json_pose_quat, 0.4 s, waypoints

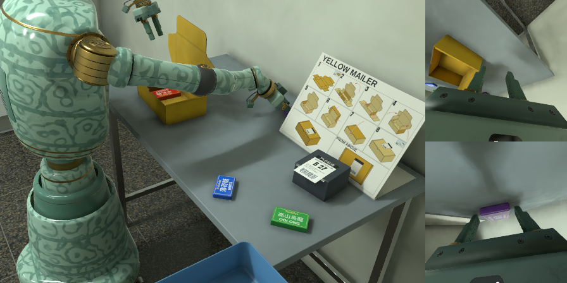R 792 -193 19, 72 -16 -67, 22 98 0, 78. L 469 314 172, 23 -36 -90, 84 54 0, 45. Base. Camera -159 -1354 864, 39 73 -56, 89 -46 3
{"right": {"position": [0.792, -0.193, 0.019], "rotation": [0.404, 0.102, 0.908, -0.044], "gripper": 0.078}, "left": {"position": [0.469, 0.314, 0.172], "rotation": [0.191, 0.468, 0.857, -0.105], "gripper": 0.045}, "base": [0.000, 0.000, 0.000]}

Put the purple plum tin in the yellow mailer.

{"right": {"gripper": 0.052}}
